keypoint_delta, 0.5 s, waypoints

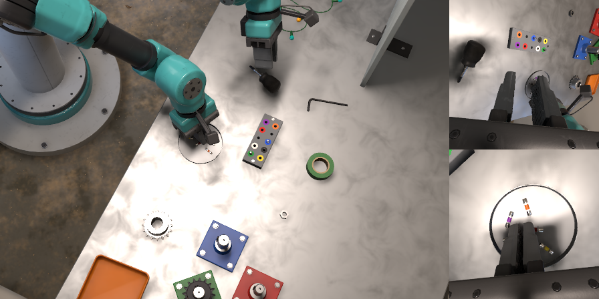R 5 1351 530, 24 93 -28, -77 0 -64, 4. L 142 1203 652, 13 81 -57, -36 -50 -79, 24. Camera 1371, 4 94 34, 100 -4 0

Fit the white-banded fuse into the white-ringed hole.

R513477497474507496476507509 L500500500
